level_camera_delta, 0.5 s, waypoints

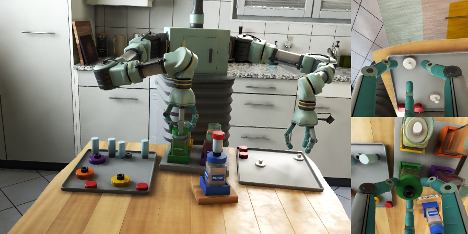R 32 383 1156, 0 100 0, 86 0 -51, 51, tips 0 -35 146, 29 17 146, -28 17 146. L 499 466 1251, 0 100 0, 33 0 -94, 58, tips 0 37 146, 32 -19 147, -32 -18 146. Base. Camera 525, 1 28 96, 100 -4 0

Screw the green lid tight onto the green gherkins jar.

R498499502500485500510t500495500i505503500m495503500 L500500500500500500499t500500500i500500500m500501500 B500500500
